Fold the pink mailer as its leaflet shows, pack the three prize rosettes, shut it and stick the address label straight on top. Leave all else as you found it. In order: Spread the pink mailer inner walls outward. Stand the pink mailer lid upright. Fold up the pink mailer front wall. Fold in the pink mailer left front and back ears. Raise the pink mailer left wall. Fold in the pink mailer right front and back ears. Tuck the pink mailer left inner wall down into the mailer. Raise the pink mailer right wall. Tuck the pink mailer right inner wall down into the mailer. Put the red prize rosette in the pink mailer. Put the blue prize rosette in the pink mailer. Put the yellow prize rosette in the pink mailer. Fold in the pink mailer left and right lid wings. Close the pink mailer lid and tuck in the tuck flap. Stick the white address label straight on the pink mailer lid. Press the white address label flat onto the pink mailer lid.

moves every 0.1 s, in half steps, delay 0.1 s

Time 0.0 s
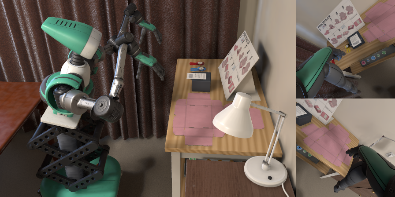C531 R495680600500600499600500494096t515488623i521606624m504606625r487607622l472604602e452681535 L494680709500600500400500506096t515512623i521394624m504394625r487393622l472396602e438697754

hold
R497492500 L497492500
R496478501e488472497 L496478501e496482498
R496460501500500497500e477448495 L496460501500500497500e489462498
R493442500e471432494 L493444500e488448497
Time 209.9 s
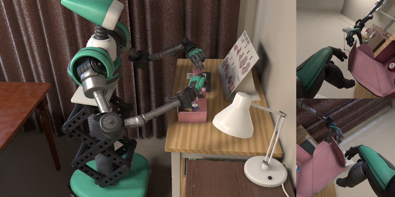C531 R557700602554564554509431572068t515505624i523588625m506588625r490540566l478539559e454698528 L561698649541567438509564576067t515495625i523412626m507412625r490460566l479461560e479715729

R493504515500512503500 L484508482492470503500
R488504518501510502500t501500500 L481508477491472501500
R489506523503508500500 L481508470493478500500
R490512520e495500496 L484512474t501499500
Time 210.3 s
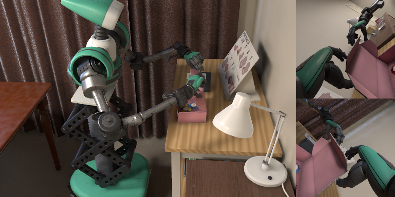C531 R555701605557565550516432572069t514504624i523588625m506588625r490540566l478539559e453696526 L558699645550566444493568573069t514496625i523412626m507412625r490460566l479461560e472719730

R492516513 L490516483
R496512505t502502500 L495514493t502498499
hold
hold
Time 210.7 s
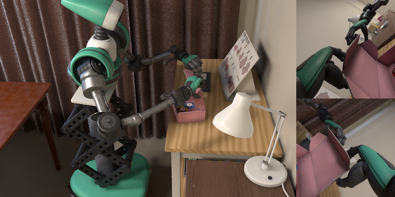C531 R554703607558565550516431571068t515505624i523588625m506588625r490540566l478539559e452696526 L557702642552565445491569572067t515494624i523412626m507412625r490460566l479461560e469721729

hold
hold
Lt500500501
L501498502
R501498494504500499500 L508492511
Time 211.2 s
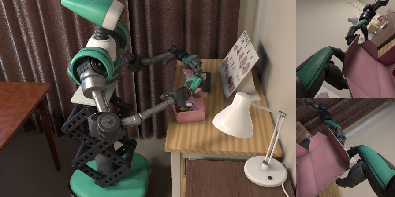C531 R554703607557565550516431571068t515506624i523588625m506588625r490540566l478539559e452696526 L557702642552565445491569572067t515494624i523412626m507412625r490460566l479461560e468721729

R501496487508500501500 L512486523501498502500
R500494480512500503500 L506480535507496507500
R501492477515500504500 L491476543517496513500
R500492476515500504500t500499500 L477474543522496516500
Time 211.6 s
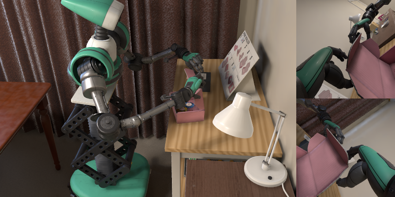C531 R554703605557563553517428567068t516506624i523588625m506588625r490540566l478539559e451698526 L558700646552567447489567573067t515494625i523412626m507412625r490460566l479461560e470719732

R499492478515500504500 L469476539522494516500
R500494480512502503500 L466488522517496513500
R501496484508502501500t499500500 L470498507510498507500
R501498492506500501500 L482502498
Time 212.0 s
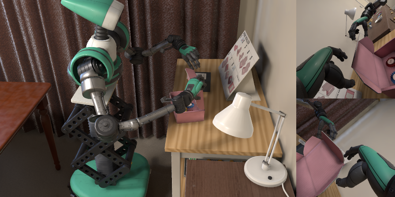C531 R554701601555559559519422560068t516505624i523588625m506588625r490540566l478539559e448701527 L553696654546578458480555581067t515494625i523412626m507412625r490460566l479461560e471713739

hold
R500500500500500500500
hold
hold
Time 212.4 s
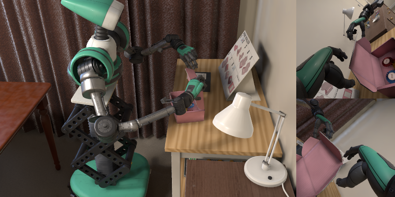C531 R555701600555558560520421558068t515505624i523588625m506588625r490540566l478539559e448702528 L550697654545580460479553582067t515494625i523412626m507412625r490460566l479461560e470713740

R495500503496496501500 L497506502498504501500
R490502507491492501500 L494516502497512500500
R482506506490488500500 L484522502498516497500
R472510503495484496500e494496495 L474520499499514496500
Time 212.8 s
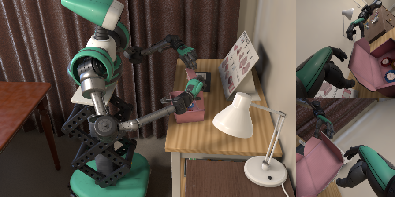C531 R554701600554560560518423561068t515505624i523588625m506588625r490540566l478539559e448701527 L550698654543580458482554582067t515494625i523412626m507412625r490460566l479461560e469713741

R466516500501482494500 L467518494499510496500
R463518497504482492500 L464518494500510497500i501501500
R469516498504484492500 L467516494500508497500
R476514497503486493500 L474514494502506499500i501502500
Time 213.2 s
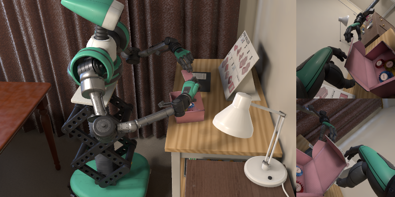C531 R547704601549558565509423563068t514505624i523588625m506588625r490540566l478539559e446702527 L544702654542578453491555583068t515494625i523410625m507412625r490460566l479461560e464714742

R484508499502490496500 L482510496502504499500
R493504500t501500500 Lt500501500i501503500
hold
hold
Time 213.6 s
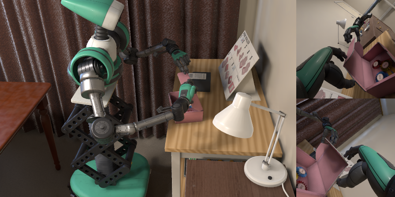C531 R543706600546556569501422562068t514505624i523588625m506588625r490540566l478539559e445704528 L540703653542577452494555583068t515494625i523410625m507412625r490460566l479461560e461715743

hold
R500500503498504501500 L497506500493496497500
R498498504497508502500t502500500 L496512498484492494500i501503501
R496498508496510505500 L493516497475488493500
